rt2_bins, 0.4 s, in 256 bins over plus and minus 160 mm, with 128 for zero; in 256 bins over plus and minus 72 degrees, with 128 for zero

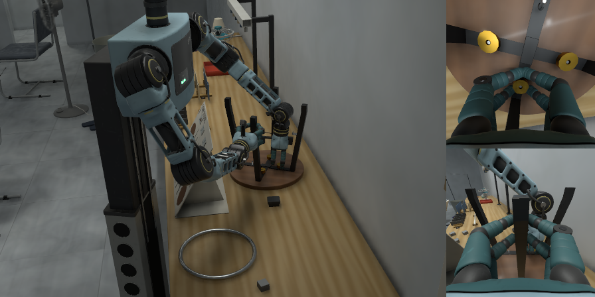R 271 281 251, 16 99 0, 99 -16 0, 12, tips 19 -14 129, 19 15 130, -19 15 129, -19 -14 129. L 341 415 42, -10 -1 -100, -6 100 -1, 0, tips 18 7 125, 19 -2 123, -19 -16 129, -19 16 130. Base. Camera 531 -1342 1025, -20 87 -46, 98 20 -5

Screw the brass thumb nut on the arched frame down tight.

0 128 128 128 128 128 128 255 128 128 128 128 128 128 128 128 128 128 128 128 129 134 128 128 128 86 255 128 151 141 128 99 149 128 100 154 128 156 155 128 128 128
